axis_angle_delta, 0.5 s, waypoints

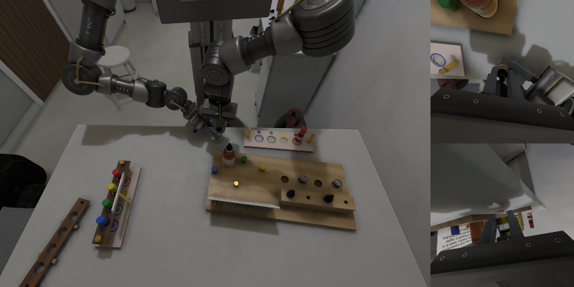R 363 -16 24, 47 71 -53, -83 55 0, 23. L 365 -13 66, 1 0 -100, -32 -95 0, 20. Base. Camera 819 -66 666, -54 4 -84, 10 100 -1

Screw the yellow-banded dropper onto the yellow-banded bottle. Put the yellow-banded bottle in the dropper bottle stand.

right position: 0.1 0.0 0.1; rotation: 0.33 0.25 -0.91 0.8; gripper: 0.0
left position: -0.1 0.0 0.0; rotation: 0.00 0.00 -1.00 62.7; gripper: 0.0
base: 0.0 0.0 0.0
